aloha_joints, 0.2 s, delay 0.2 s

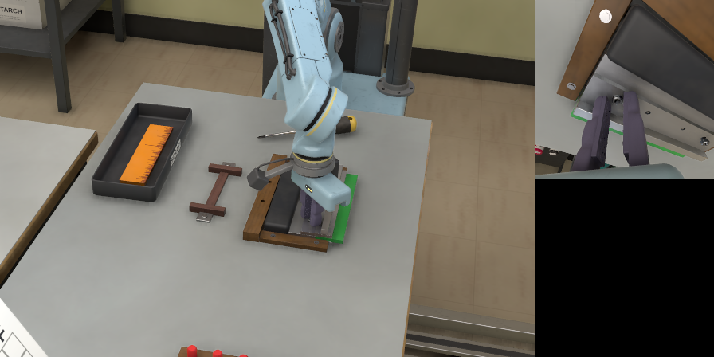R joints 7 44 29 78 -43 75 -132, 649 99 32, 0 0 -100, -70 -72 0, 14. Torso joints 412. Camera 1795 258 903, -80 -16 -57, -21 98 3
[0.118, 0.762, 0.506, 1.361, -0.756, 1.314, -2.296, 0.20, 0.412]

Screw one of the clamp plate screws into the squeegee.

[0.166, 0.793, 0.600, 1.340, -0.841, 1.355, -2.796, 0.20, 0.412]
